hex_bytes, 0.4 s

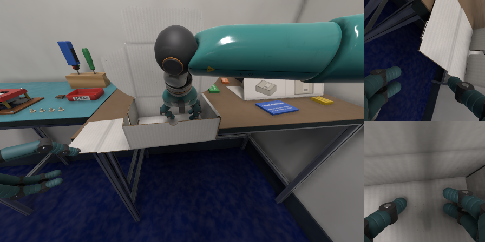R -1 222 354, 3 85 52, 99 -9 8, 48, tips 0 -33 145, 12 33 146, -12 33 146. L -269 236 166, 45 68 58, 63 -70 33, 63, tips 0 40 146, 12 -39 147, -12 -40 147. Base. Head -6 35. Camera 1044, 0 57 82, 100 0 0

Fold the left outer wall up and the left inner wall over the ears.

8008008008008008008068008008008008008008008008007925BEA098118ED5A181C800800800800800800800800800800800800800800
